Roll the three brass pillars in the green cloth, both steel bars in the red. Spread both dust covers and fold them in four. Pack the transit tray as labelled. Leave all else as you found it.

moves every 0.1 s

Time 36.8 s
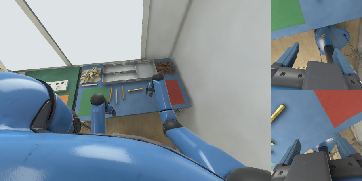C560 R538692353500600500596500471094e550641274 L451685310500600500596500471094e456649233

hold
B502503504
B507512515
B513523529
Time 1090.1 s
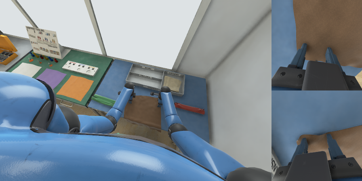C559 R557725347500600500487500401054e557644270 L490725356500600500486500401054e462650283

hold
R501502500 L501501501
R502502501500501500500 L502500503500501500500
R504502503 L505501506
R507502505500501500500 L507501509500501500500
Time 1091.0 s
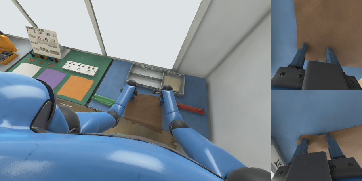C559 R561725350500600500483500401054e559642274 L495725362500600500482500402054e466648289

R508502505500502500500 L509501511500502500500
R509502506500502500500 L509501511500502500500
R509502506500502500500 L508501511500502500500
R508502506500502500500 L508501511500502500500
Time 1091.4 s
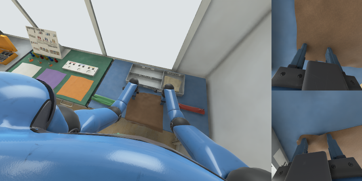C559 R565725353499600500480500402054e560640278 L499725367500600500479500402054e469645295

R508501506500502500500 L509500510500502500500
R508502505500502500500 L509501511500502500500
R508502505500502500500 L509501511500502500500
R508502506500502500500 L509501510500502499500
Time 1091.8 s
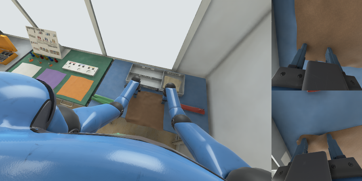C559 R568725355499600500477500403054e562637281 L503725371500600500476500403054e472642301

R509502506500502500500 L509500510500502499500
R509502506500503500500 L509501511500502500500
R508502506 L509501511500502500500
R508502506500502500500 L509501510500502500500
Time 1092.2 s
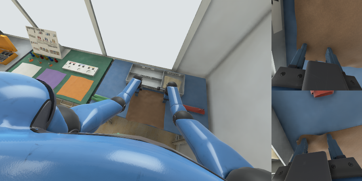C559 R571725358499600500474500403054e563634285 L506725376500600500473500404054e475638307

R508502505500502500500 L509501510500502500500
R508501505500502499500 L508500510
R506502504 L506501508500501500500
R504502502500501500500 L503501505
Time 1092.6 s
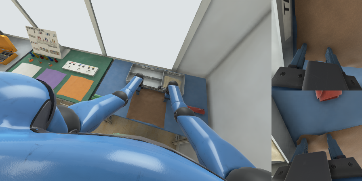C559 R574725360500600500472500404054e565631288 L509725379500600500471500404054e479632313

L501501502
hold
hold
R501500500 L500499500
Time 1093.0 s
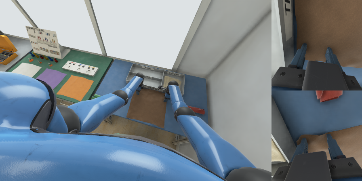C559 R574725360500600500471500404054e565631289 L510725380500600500471500404054e479632314

R501498500 L500497500
R501494499 L500493500
R500489498 L499489498
R500486495 L497486495
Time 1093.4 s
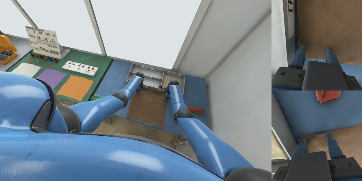C560 R574722359500600500471500404054e565633285 L509721379500600500471500404054e478634311

R500486492 L495486493
R500488487 L492488489
R500490483 L490490485
R500492478 L487492482
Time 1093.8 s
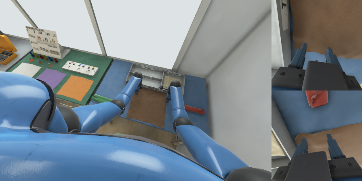C560 R574716353500600501471500404054e564639277 L506716374500600500471500404054e474640303

R499493475 L486493480
R498493474 L485493478
R498493474 L485493477
R499494474 L485494478
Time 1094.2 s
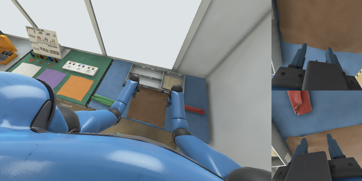C559 R574713342500600501471501404054e563646264 L499713364500600500471500404054e468647292

R499494475 L486494479
R499495478 L487495482
R499496482 L489496485
R500497487 L493497489
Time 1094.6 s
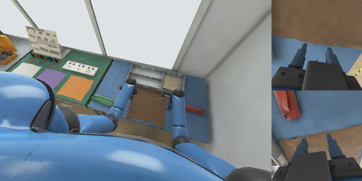C559 R573711333500600501471501404054e561650254 L494711357500600500471500404054e464650283

R500498492 L496498493
R500499496 L498499497
hold
hold
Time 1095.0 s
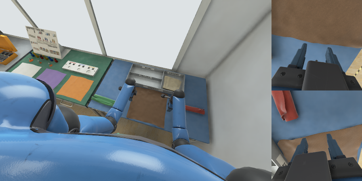C560 R573711331500600500471500404054e561650252 L493710355500600500471500404054e463651281

R499502501500500500497 L501502500
R497506501500500500497 L501506499
R494510501 L502510499
R492514501 L503514498
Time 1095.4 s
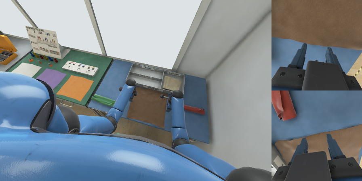C559 R572714332500600500471500404051e561650253 L494714355500600500471500404054e463651281

R492516502 L504516498
R492516502 L503516498
R494514501 L503515499
R496513500 L502513499
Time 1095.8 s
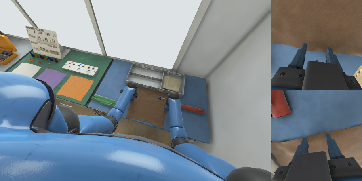C560 R569721332500600500471500404051e560650253 L495721354500600500471500404054e464650282

R497511500 L501511499
R499508500 L500509499
R500506500 L500506500
R500504500 L500503500
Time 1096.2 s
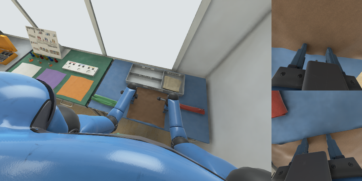C560 R568725332500600500471500404051e560650254 L495725354500600500471500404054e464650282

L500501500
hold
L500500500500500500497
L500500500500500500508
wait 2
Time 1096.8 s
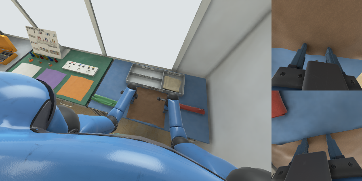C560 R568725332500600500471500404051e560650254 L495725354500600500471500404052e464650282

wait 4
R500501500
R500502500 L500501500
R500503500 L500502500
hold
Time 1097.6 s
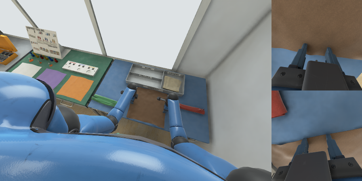C559 R568725333500600500471500404051e560650255 L495725355500600500471500404052e464650283

L500502500
hold
R500504500 L500503500
hold
R500503500500500500496 L500502500500500500495
hold
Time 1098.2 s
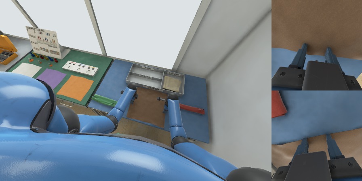C559 R568725333500600500471500404051e560650255 L495725355500600500471500404052e464650283

L500503500
R500504500
hold
hold
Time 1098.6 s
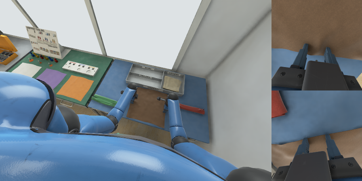C559 R568725333500600500471500404047e560650255 L495725355500600500471500404047e464650283

R500503499500500500495 L500502500500500500495
L500503500
hold
R500504500
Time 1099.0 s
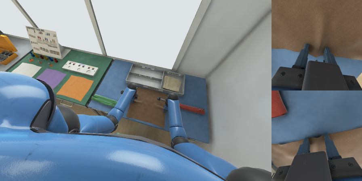C559 R568725333500600500471500404042e560650255 L495725355500600500471500404042e464650283

L500502500
hold
L500503500
R500503499
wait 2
R500504500
hold
R500504500500500500495 L500503500500500499495
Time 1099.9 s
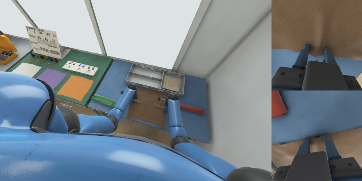C559 R568725333500600500471500404042e560650255 L495725355500600500471500404042e464650283

hold
hold
hold
hold
hold
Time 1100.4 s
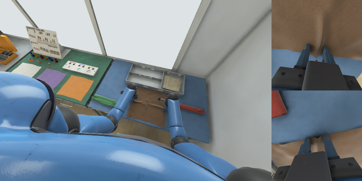C559 R568725333500600500471500404037e560650255 L495725355500600500471500404037e464650283

R500504500500500500494 L500503500500500500495
hold
hold
hold
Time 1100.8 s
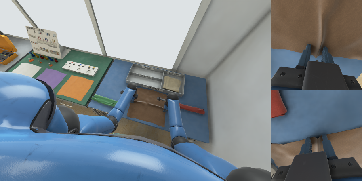C559 R568725333500600500471500404032e560650255 L495725355500600500471500404032e464650283

R500504499500500500495 L500503500500500500495
hold
hold
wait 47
R500505500499500500495 L500504501500500500494
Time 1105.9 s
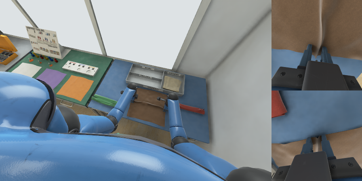C559 R568725333500600500471500404027e560650255 L495725355500600500471500404027e464650283

hold
R500504499 L500503500
R501504499500500500500
hold
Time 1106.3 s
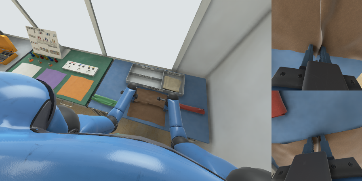C559 R568725333500600500471500404022e560650255 L495725355500600500471500404022e464650283

hold
R500505500500500500494 L500503500500500500494
hold
hold
R500504500 L500504501
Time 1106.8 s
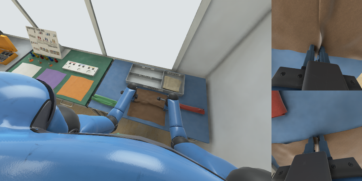C559 R568725333500600501471500404017e560650255 L495725355500600500471500404016e464650283

R500504499499500500492 L500504501500500500492
R500504500500500500492 L500503500500500500492
R500504500500500500500
L500504500500500500495
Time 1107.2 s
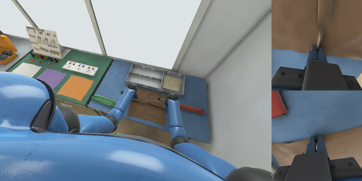C559 R568725333500600500471500404008e560650255 L495725355500600500471500404007e464650283

hold
L500503500
R500505500
hold
R500504500
hold
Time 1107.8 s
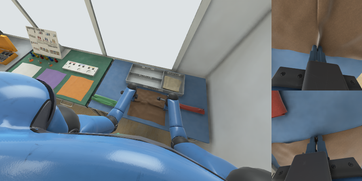C559 R568725333500600500471500404008e560650255 L495725355500600501471501404003e464650283

L500504501
hold
L500503500
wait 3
L500504501
hold
hold
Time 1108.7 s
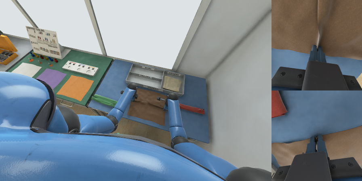C559 R568725333500600501471500404008e560650255 L495725355500600500471500404003e464650283

L500503500
hold
hold
L500504500
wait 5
L500503501
hold
L500504500
hold
hold
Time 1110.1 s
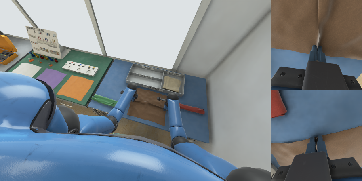C559 R568725333500600500471500404009e560650255 L495725355500600501471501404003e464650283

hold
L500503500
R500505500
hold
R500504500 L500504500
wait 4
L500503500
hold
hold
L500504500
hold
hold
hold
L500503500
hold
hold
L500504500
hold
hold
hold
L500503501
R501503500
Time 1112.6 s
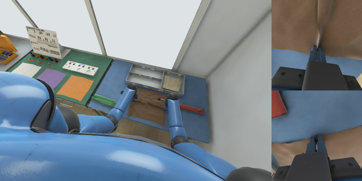C559 R568725333500600500471500404008e560650255 L495725355500600501471500404003e464650283

R501502500 L500501500
R501500499500500500495 L500499500
R501498499 L499497501
R501495500 L499494500
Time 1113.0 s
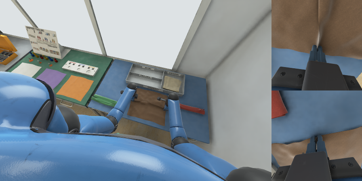C560 R568724332500600500471500404004e560650254 L495724354500600500471500404003e464650282

R501491500 L499491499
R500489499 L499489499
R500489499 L499489500
R501490500 L499490500
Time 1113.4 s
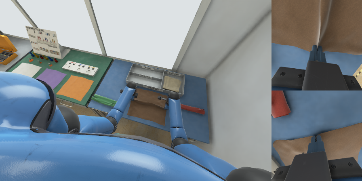C559 R569720332500600501471500404003e560650253 L495719354500600501471501404003e463651281

R501492500499500500490 L500492501
R500495500 L500495501
R500498500
hold
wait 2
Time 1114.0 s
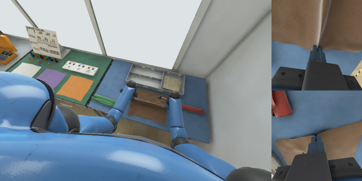C560 R569718332500600500471500404002e560650253 L495718355500600500471500404003e463651281

R500498500501500500500 L500498500
R500495500 L500495500
R500491500501500499500 L499491500501500500500
R501487500502500499500 L499487500502500499500
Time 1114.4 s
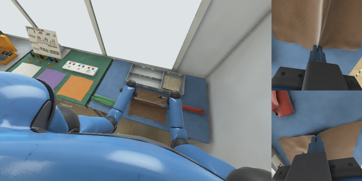C560 R569715332501600502471502404002e560650252 L494715355500600501471501404003e463651280

R500483499502500499500 L500483500503500499500
R500480499503500499500 L500479500503500499500
R501477500503500499500 L499477500503500499500
R501476501504500499500 L500476501504500499500
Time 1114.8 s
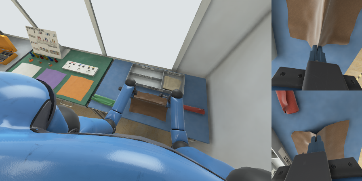C559 R569705332502600506471507404002e560651250 L494705355502600507471507404003e462651278

R501477502505500498500 L500477502505500499500
R501477503506500498500 L500477503506500498500
R502476504507500498500 L501476504508500498500
R503476505509500497500 L501476506509500498500
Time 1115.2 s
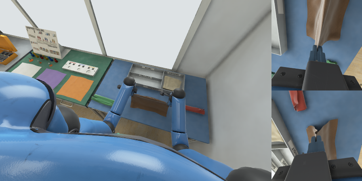C560 R570695334505599517472517406002e559652246 L495695356505598517472518406003e461652275

R503477507511500496500 L502476507511500497500
R503477509512500496500 L502477508512500496500
R503478510512500496500 L503478510512500496500
R504480512511500496500 L504480513511500497500
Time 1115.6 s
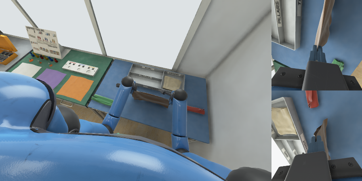C559 R571685338510594534473535410002e559653242 L496685361511594534473535410003e459653271

R505483516510500497500 L504483516510500497500
R506485518509500497500 L505485518509500497500
R507487520508500497500 L506488520508500498500
R507489522507500498500 L506490522508500498500
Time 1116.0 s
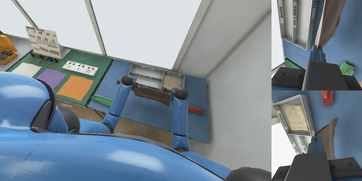C560 R573679346514588545475548416002e559652243 L499679369514588545474548416003e460653272

R507491522507500498500 L506490523507500498500
R507491522507500498500 L507490523507500498500
R507492522506500498500 L507492522506500499500
R507493522505500498500 L506493522505500499500
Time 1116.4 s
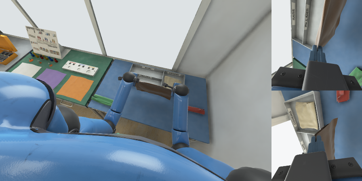C559 R576675356516583553476556420002e559651249 L502675379516583553476556421003e462652277

R507494522504500499500 L506494521504500499500
R507496521503500499500 L506496521504500499500
R507498521503500499500 L506498521
R506499521 L506498521502500499500
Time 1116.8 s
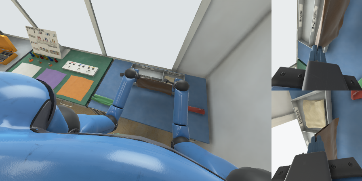C560 R579674366517580557477559423002e560649255 L505673388517580557476559423003e464650283

R506499520 L506499521
R507499520501500499500 L506500520
R507499520 L506499520501500500500
R506500519501501500500 L506499520
